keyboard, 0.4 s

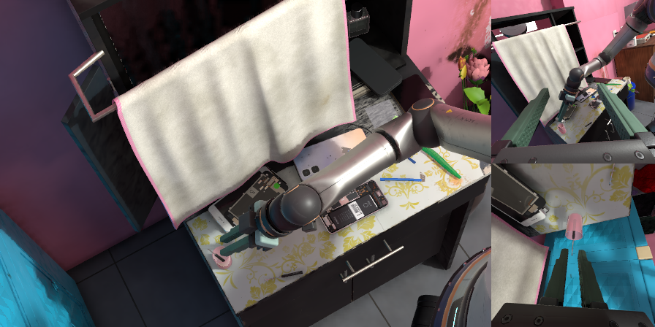R -204 1420 523, -66 75 -1, 2 0 -100, 16. L -117 1168 245, 24 7 97, 94 24 -25, 80. Camera 1518, -11 89 44, 99 12 0

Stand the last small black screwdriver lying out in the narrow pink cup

R> d4 r34 s1 k5 e6 z45
